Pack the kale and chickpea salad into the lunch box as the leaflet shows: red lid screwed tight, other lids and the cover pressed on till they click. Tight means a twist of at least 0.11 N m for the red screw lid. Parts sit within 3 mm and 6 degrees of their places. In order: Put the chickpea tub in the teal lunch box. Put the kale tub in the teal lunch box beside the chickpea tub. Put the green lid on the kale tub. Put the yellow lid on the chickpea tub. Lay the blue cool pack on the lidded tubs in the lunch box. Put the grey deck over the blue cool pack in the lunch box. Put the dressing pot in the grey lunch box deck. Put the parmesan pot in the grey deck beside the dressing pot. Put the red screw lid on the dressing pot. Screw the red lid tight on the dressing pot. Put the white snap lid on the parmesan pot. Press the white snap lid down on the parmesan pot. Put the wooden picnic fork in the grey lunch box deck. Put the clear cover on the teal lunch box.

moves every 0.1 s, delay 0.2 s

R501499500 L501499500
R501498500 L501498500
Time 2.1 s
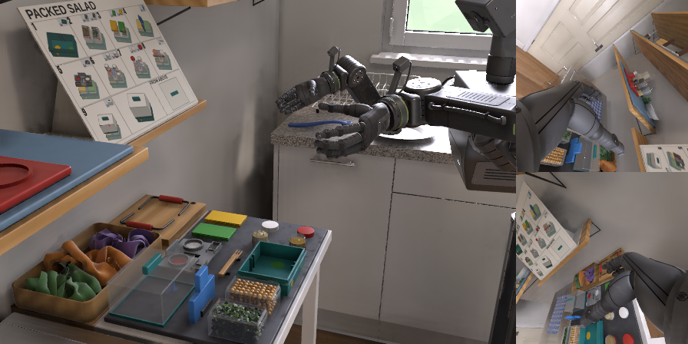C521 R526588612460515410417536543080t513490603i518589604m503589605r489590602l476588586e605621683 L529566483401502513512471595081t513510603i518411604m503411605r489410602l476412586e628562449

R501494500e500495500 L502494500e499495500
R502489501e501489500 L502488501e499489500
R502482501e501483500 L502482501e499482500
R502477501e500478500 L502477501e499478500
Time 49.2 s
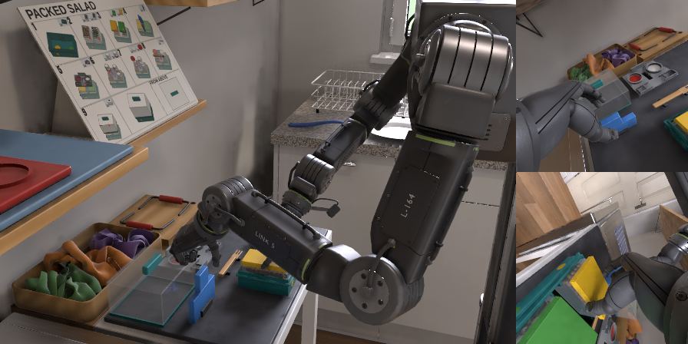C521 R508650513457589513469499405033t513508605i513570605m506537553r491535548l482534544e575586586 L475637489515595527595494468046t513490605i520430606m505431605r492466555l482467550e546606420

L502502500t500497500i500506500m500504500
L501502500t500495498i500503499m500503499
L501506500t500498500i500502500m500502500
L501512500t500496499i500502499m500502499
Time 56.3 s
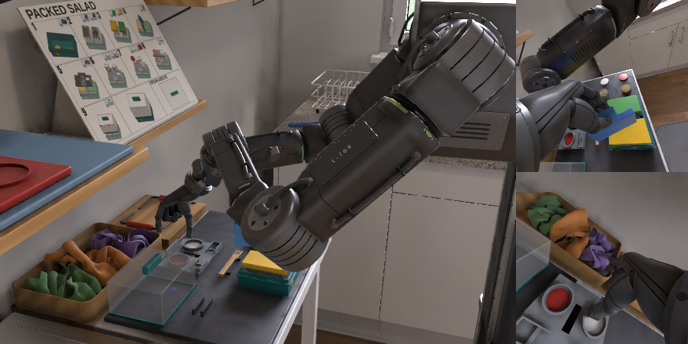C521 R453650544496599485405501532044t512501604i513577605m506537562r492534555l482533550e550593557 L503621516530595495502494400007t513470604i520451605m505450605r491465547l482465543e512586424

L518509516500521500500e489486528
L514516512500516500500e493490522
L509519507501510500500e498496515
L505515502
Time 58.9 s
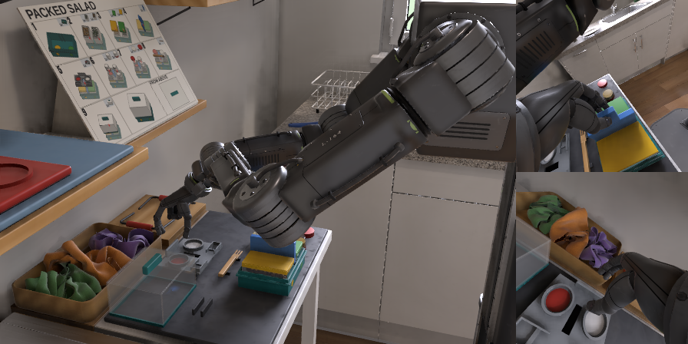C521 R453651544496599484405501532046t512511605i520571605m505569605r492534555l482533550e550593557 L510636523529595491470500404007t513470604i520451605m505450605r491465547l482465543e509583436

Rt500504500i500493500m500497500
R501501499t501505499i500496499m500497499r500500499
Rt501500500i500497500m500498500r499500500 L501500499
R501501500t500500499i500498500m500499500r500500501
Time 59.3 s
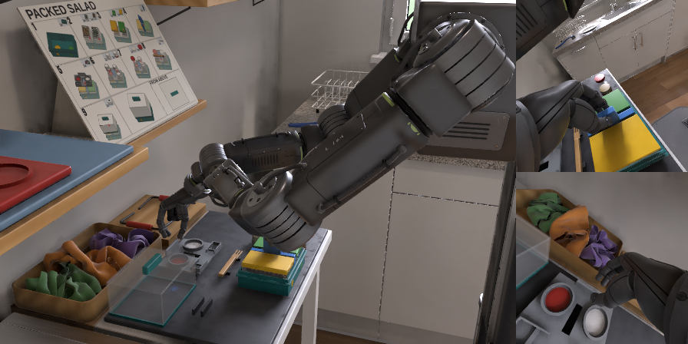C521 R453652544497599484405502532020t512523605i520557606m505556606r492534555l482533550e549593557 L510644523529595491471500404007t513470604i520451605m506451605r492464547l482465543e512586437

R501506500t500507498i499495499m500496499r500500499l500500499
R501512500t500501500i500499500m500499500r501500500l500499500
R501515499t500505499i500497499m500497499r500500499
R501515499t500497501i500500501m500500501r500500501l500500501
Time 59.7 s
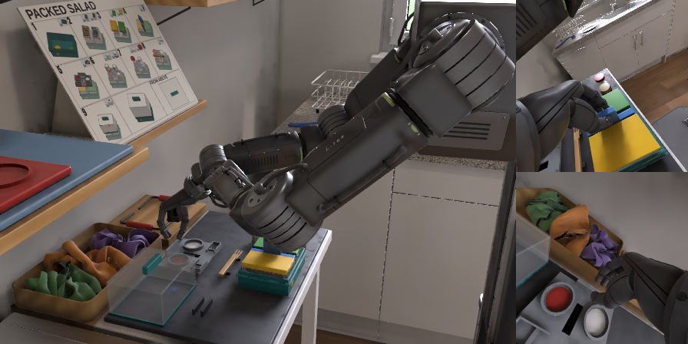C521 R453653544497599484405502532015t513526604i520553605m505554605r492534556l482533550e549593556 L510644523529595491471500404007t513470604i520451605m506451605r492464547l482465543e512586437

R501510499t500501500i500499500m500499500
Rt501507498i499496499m500496499r500500499l500501499
Rt500499501i500499500m500499500r499500500l501500500
Rt500503499i500497499m500498499r500500499l500500499
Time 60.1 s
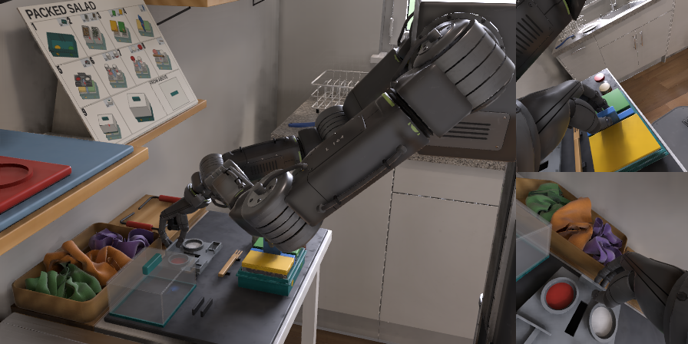C521 R452658544497599484405502532012t513527604i520552605m505552605r492534556l482533550e548592554 L510644523529595491471500404007t513470604i520451605m506451605r492464547l482465543e512586437

R502499499t499496502i501502501m500502501r500500501l500500501
hold
hold
Rt500502500i500498500m500498500 Lt502487496i498507498m499506497
Rt500507500i500494500m500495500 L501499500t501495499i499503499m500503499
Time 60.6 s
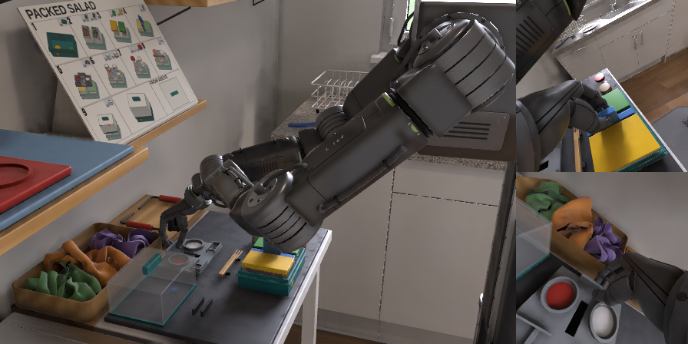C521 R453659544497599484405502532011t512528605i520551605m505551605r492534556l482533550e548593554 L510644523529595491471500404007t513470604i520451605m506451605r492464547l482465543e512586437

Rm500495500 L501498500t500501500i500499500m500499500
Rt500506500i500494500m500495500 L501495499t500501500
Rt500501500i500498500 L501487499t500501500i500498500m500498500
Rt501514495i498493497m500495497r500500499l500500499 L500478497500499500500t500502500i500498500m500498500
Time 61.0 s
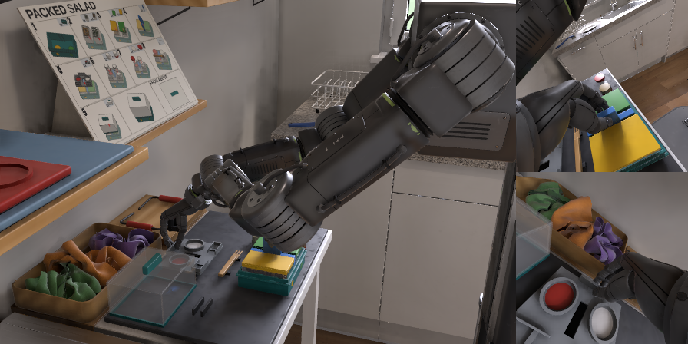C521 R453659544497599484405502532003t512532605i520547606m505548606r492534556l482533550e548593554 L510644523529595491471500404010t513472605i520450605m506449605r492464547l482465543e512586437

Rt503526488i497488494m499490494r500500497l500500498 L496468488501495500500t500503500i500496500m500496500
Rt505533481i496484492m499486491l501500498 L490463478502491500500t500503500r500501502l500500501
Rl501500498 L485470465504486499500r500501503l500501503e494491451
R501497499i496483492m500485491r500500498l501500498 L481483457505483499500t500502500i500499500r500503504l501502504
